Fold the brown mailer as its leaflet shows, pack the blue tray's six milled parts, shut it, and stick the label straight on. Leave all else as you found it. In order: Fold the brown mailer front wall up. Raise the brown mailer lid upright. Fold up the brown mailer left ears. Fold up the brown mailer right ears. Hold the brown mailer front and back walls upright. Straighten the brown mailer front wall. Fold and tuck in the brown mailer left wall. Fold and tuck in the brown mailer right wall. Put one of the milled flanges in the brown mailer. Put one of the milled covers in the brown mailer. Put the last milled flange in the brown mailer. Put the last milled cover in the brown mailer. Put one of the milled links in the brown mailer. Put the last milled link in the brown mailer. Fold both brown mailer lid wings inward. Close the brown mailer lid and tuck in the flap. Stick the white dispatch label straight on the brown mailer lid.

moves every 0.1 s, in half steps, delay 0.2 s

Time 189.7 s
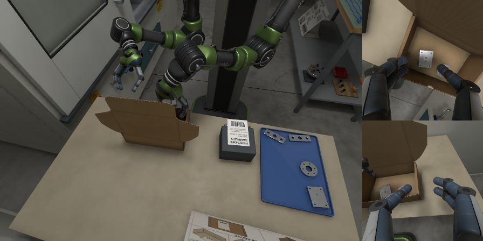C555 R438628381480557421403500525044t500469645i512530647m488530647e508625463 L489635352498598482401495484060t500539645i512462647m488462647e574614409

L669496476488494503500
L666498464491488504500
L660498449491482506500
L657498435493478509500
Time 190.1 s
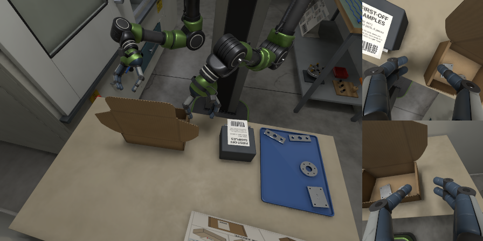C555 R439628381480557421403500525044t500469645i512530647m488530647e508625463 L518633346495596474402490481060t500539645i512462647m488462647e593621417

L653498426494472511500
L649498419496468512500
L647498415496466512500
L646500418494464513500
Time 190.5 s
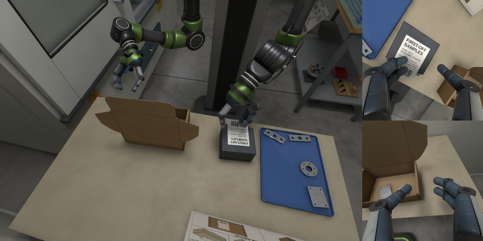C555 R439628381480557421403500525044t500469645i512530647m488530647e507625463 L546632333493595470407482466060t500539645i512462647m488462647e604624421

L649502421494464513500
L652506426494464513500
L654508434494462513500
L656514444494462513500
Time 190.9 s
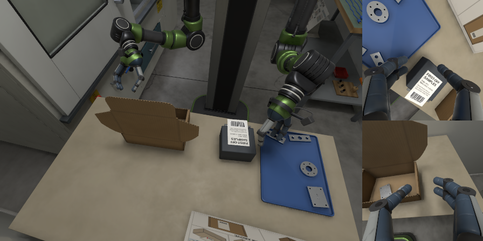C555 R439628381480557421403500525044t500469645i512530647m488530647e507625463 L572633317492594466419474448060t500539645i512462647m488462647e608624421

L654528455497462510500
L646550465503466507500
L614556478506474504500
L565544489505484502500
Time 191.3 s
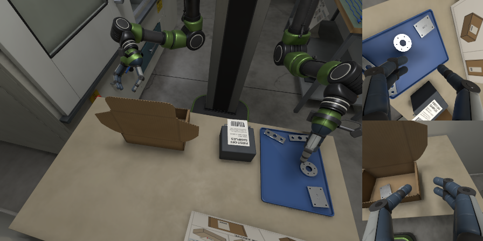C555 R439628381480557421403500525044t500469645i512530647m488530647e507625463 L599637308493593463435468431060t500539645i512462647m488462647e612624421

L525524497
L503508501501498497500
hold
hold
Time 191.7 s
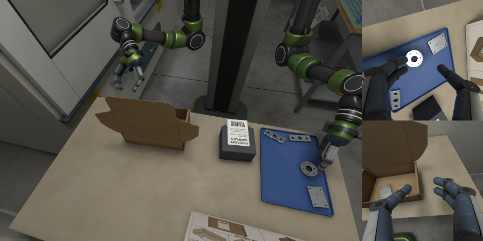C555 R439628381480557421403500525044t500469645i512530647m488530647e507625463 L608643306494594465440469426060t500539645i512462647m488462647e613624420

hold
L500522500512500497500t500504500i500496500m500496500
L500546500525500497500
L499560496533500496500t500503500i500497500m500497500
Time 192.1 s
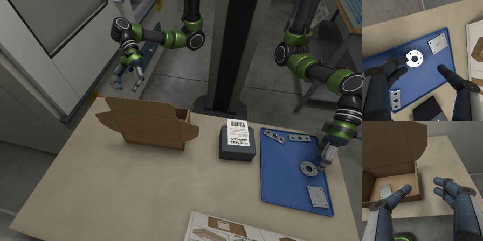C555 R439628381480557421403500525044t500469645i512530647m488530647e508625463 L607644306495594466440470426060t500539645i512462647m488462647e612624420

L499560496535500495500
L499556496536500494500
L499550498534500493500
L500540500526500494500
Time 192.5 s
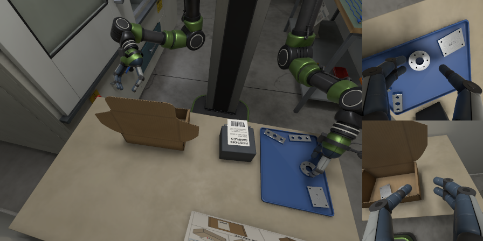C555 R439628381480557421403500525044t500469645i512530647m488530647e508625463 L607654306498599485439487422067t500543645i512459647m488459647e613622413

L500528500518500497500
L501516502
hold
hold
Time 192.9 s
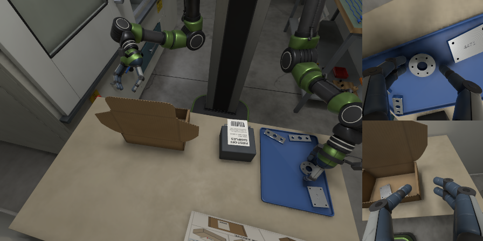C555 R439628381480557421403500525044t500469645i512530647m488530647e508625463 L607662306501600501439501421067t500543645i512459647m488459647e613620405

hold
Lt500491500i500508500m500508500
Lt500488500i500512500m500512500
Lt500488500i500512500m500512500
Lt500497500i500502500m500502500
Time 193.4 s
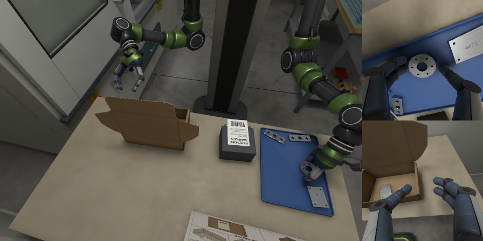C555 R439628381480557421403500525044t500469645i512530647m488530647e508625463 L607662306501600501439502421059t500538645i512462647m488462647e613620404

Lt500493499i500505499m500504499
Lt500487497i500509498m500509498
Lt500485496i500511497m500511497
Lt500484496i500513497m500513497
L501494502
L501486502498500501500
L501472502490500502500
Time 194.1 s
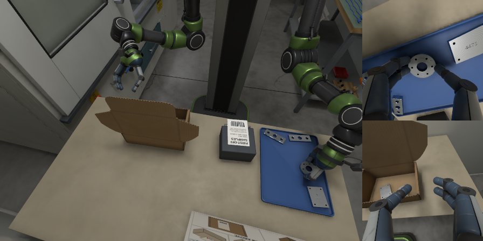C555 R439628381480557421403500525044t500469645i512530647m488530647e508625463 L607662306501600501439502421047t500532645i512468646m488468646e613620404

L501458504480500504500
L500428506464500506500
L501392508447500508500
L484376513445504509500
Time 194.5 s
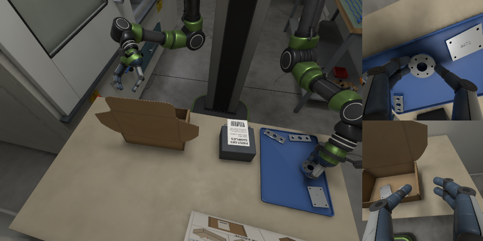C555 R439628381480557421403500525044t500469645i512530647m488530647e508625463 L607657306499600493439494421047t500532645i512468646m488468646e613621409

L451384517457512504500
L410414523476522499500
L378446529489528494500
L361470541499532492500
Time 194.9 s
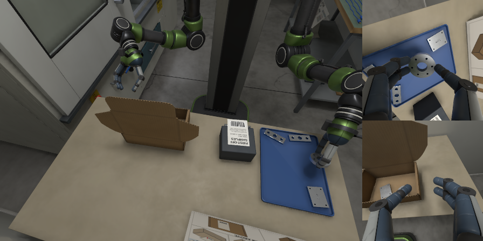C555 R439628381480557421403500525044t500469645i512530647m488530647e508625463 L604638307495594466438471427047t500532645i512468646m488468646e612623418

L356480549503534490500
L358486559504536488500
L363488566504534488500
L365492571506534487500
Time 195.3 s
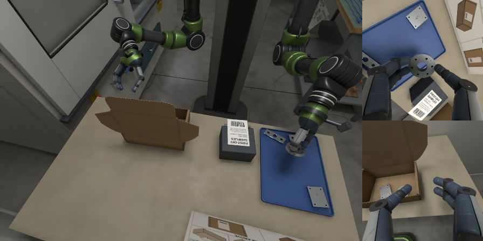C555 R439628381480557421403500525044t500469645i512530647m488530647e508625463 L577631315493593464422473444047t500532645i512468646m488468646e608624420

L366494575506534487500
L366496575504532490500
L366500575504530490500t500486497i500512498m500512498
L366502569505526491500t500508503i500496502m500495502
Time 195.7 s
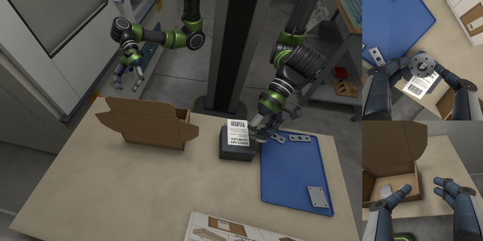C555 R439628381480557421403500525044t500469645i512530647m488530647e508625463 L553629328494595468410481461032t500524643i512474645m488475645e604623420

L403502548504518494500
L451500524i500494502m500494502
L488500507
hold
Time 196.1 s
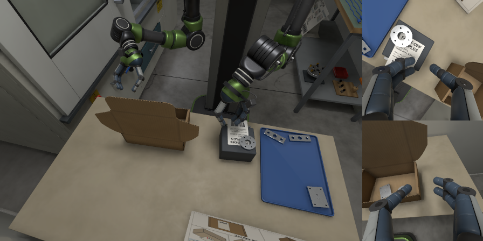C555 R439628381480557421403500525044t500469645i512530647m488530647e508625463 L533630338495596471405487473033t500525644i512475646m488475646e598622418

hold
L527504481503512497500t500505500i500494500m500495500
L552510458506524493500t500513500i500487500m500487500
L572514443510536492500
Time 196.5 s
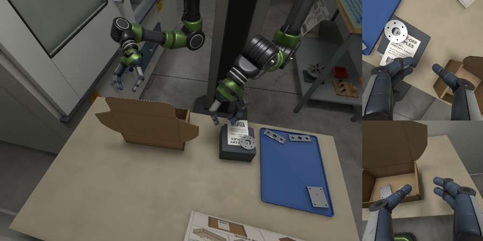C555 R439628381480557421403500525044t500469645i512530647m488530647e508625463 L531630339495596471404487475039t500529645i512473647m488473647e598622417

L578516443513542495500
L581516450516546498500
L579516460517548500500
L555514476515534500500
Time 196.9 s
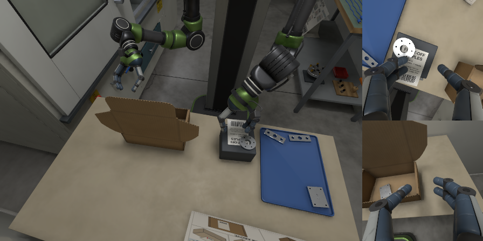C555 R439628381480557421403500525044t500469645i512530647m488530647e507625463 L541633331494597477401492492062t500540645i512461647m488461647e599621411

L528512489
L508508499506504500500
hold
hold
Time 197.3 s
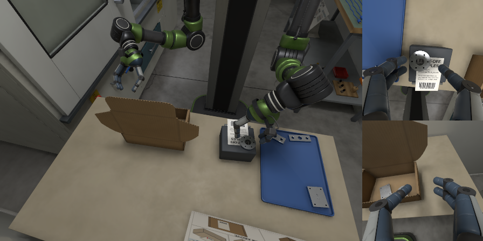C555 R439628381480557421403500525044t500469645i512530647m488530647e508625463 L552635325490599488401492514064t500541645i512461647m488460647e600619403

hold
L502520499507500497500
L504538499517500495500
L504542499520500496500
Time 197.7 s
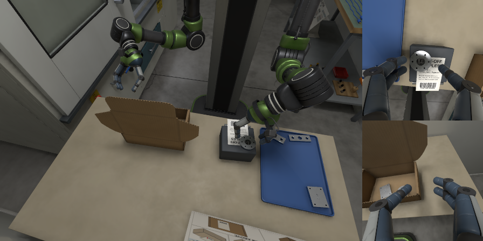C555 R439628381480557421403500525044t500469645i512530647m488530647e508625463 L552636325491599489401492514064t500541645i512461647m488460647e600619403

L502530499514500499500
L506516500508500499500
L513506499
hold
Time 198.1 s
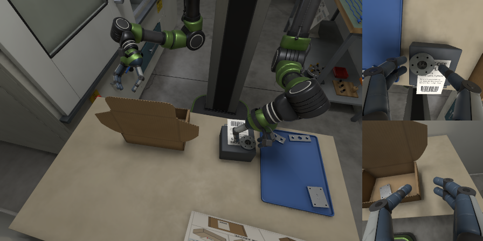C555 R439628381480557421403500525044t500469645i512530647m488530647e508625463 L552643325493600500401493513064t500541645i512461647m488460647e600617400

L507500501
hold
hold
hold
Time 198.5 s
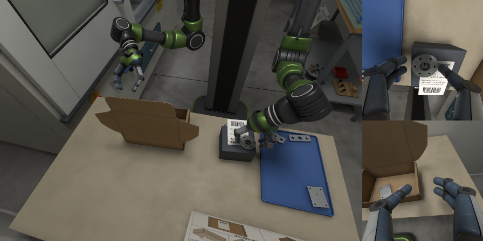C555 R439628381480557421403500525044t500469645i512530647m488530647e508625463 L554644325493600501401493513064t500541645i512461647m488460647e600617399

L503500501t500491500i500508500m500508500
L504502500t500488500i500512500m500512500
Lt500489500i500511500m500511500
Lt500498500i500502500m500502500
Lt500494499i500503499m500503499
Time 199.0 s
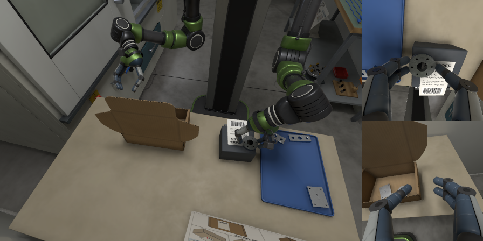C555 R439628381480557421403500525044t500469645i512530647m488530647e508625463 L554644324493600501401493513049t500534645i512468647m488467647e600617400

Lt500489497i500507498m500507498
L501492502
L501482502t500488498i500509499m500509499
L501468504496500501500i500509498
L501460504492500501500t500492499i500508499m500508499
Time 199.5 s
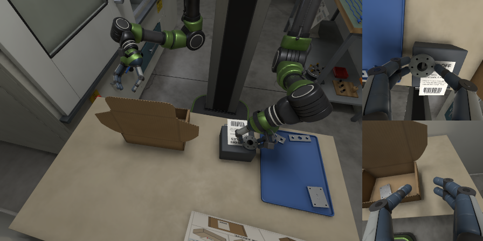C555 R439628381480557421403500525044t500469645i512530647m488530647e508625463 L554643324493600501401493513040t500528644i512471646m488471646e600617399

L501466502t500490498i500508499
L501480502i500508499m500508499
hold
hold
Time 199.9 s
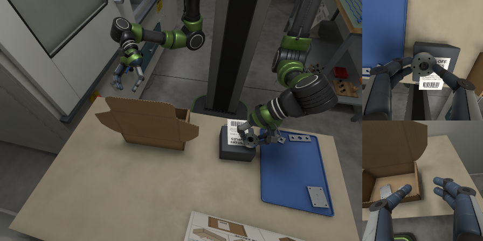C555 R439628381480557421403500525044t500469645i512530647m488530647e508625463 L554638325493600498401493513039t500528645i512472646m488472646e600617399

hold
L493494503495498504500
L483490507492496507500
L475488508489492511500
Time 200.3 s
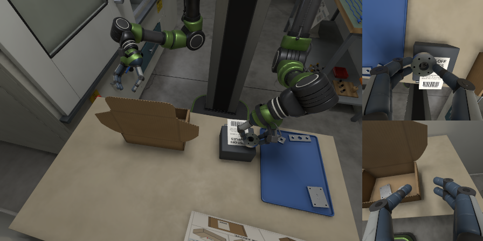C555 R439628381480557421403500525044t500469645i512530647m488530647e508625463 L554637325492600497401493513039t500528645i512472646m488472647e600617399

L473488507489492511500
L470488506489490511500
L473490507491492510500
L481494506494494507500
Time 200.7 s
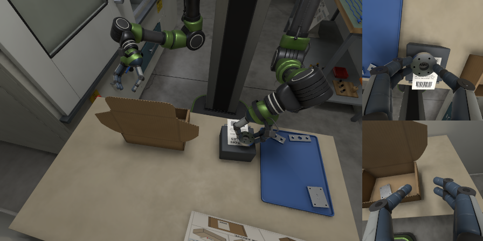C555 R439628381480557421403500525044t500469645i512530647m488530647e508625463 L548635325486599490401487509039t500528645i512472646m488472647e600619403

hold
hold
L501498502
hold
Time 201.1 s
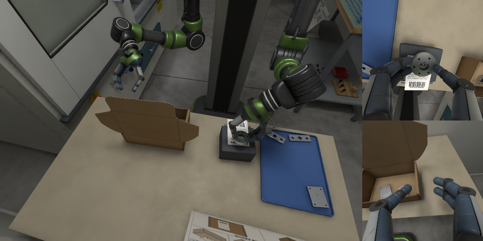C555 R439628381480557421403500525044t500469645i512530647m488530647e508625463 L546635326484598487401485506039t500528645i512472646m488472647e600619405

L496498506
L465496525498496501500
L430494545497490499500
L406492561496488500500
L399492566494488500500
L397492565494490502500
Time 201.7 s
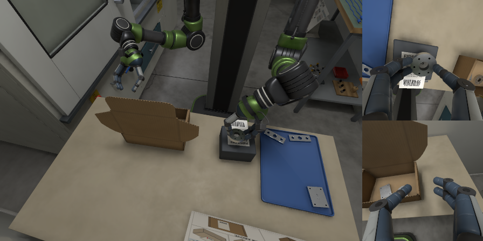C555 R439628381480557421403500525044t500469645i512530647m488530647e508625463 L540634329484598486401485504039t500528645i512472646m488472647e599620407

L397492561495490504500
L396492557496492506500
L393494551499494507500
L390496544499496507500
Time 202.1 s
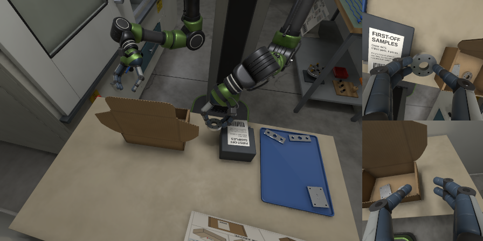C555 R439628381480557421403500525044t500469645i512530647m488530647e508625463 L519633342485597482401484497039t500528645i512472646m488472647e593621413

L387500535500496506500
L385506531501498504500
L386512528503498503500
L397530528507500501500
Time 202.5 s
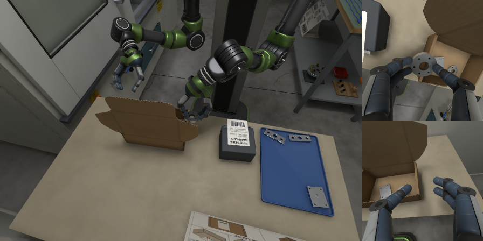C555 R439628381480557421403500525044t500469645i512530647m488530647e508625463 L499633349483597481402481494039t500528645i512472646m488472647e584618412

L412544527512500502500
L445536520
hold
L497504503
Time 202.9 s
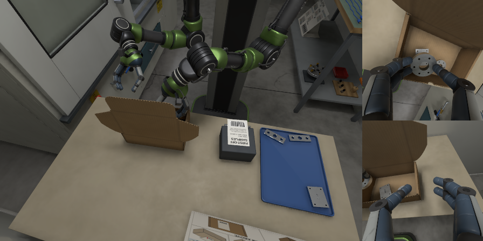C555 R438628381480557421403500525044t500469645i512530647m488530647e508625463 L482638354483597485402481493039t500528645i512472646m488472647e576615410

hold
hold
hold
hold
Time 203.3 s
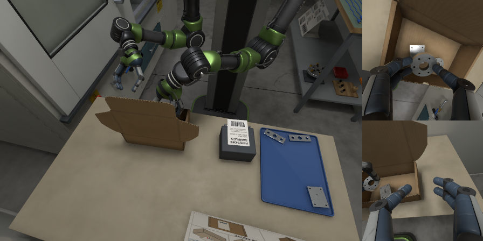C555 R439628381480557421403500525044t500469645i512530647m488530647e508625463 L479640355482597487402481492039t500528645i512472646m488472647e575614410

L504532499508500499500
L504566499514500497500
L503590497518500497500
L502590499516500498500
L502570499513500499500
